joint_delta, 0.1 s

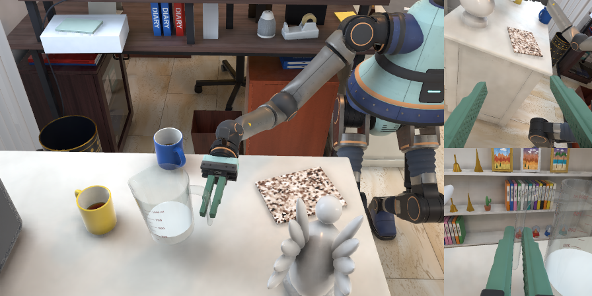R joints 23 42 25 70 -113 35 -37, 599 -634 146, 98 -18 -12, -19 -98 -5, 10. L joints 60 42 -40 92 -61 76 -23, 468 81 216, -4 -91 -41, -89 -15 43, 80. Torso joints 182. Camera 1149 -593 813, -75 -2 -66, -3 100 0

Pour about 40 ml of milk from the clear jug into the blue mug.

R425503568617435536657490 L499501500501500500500500
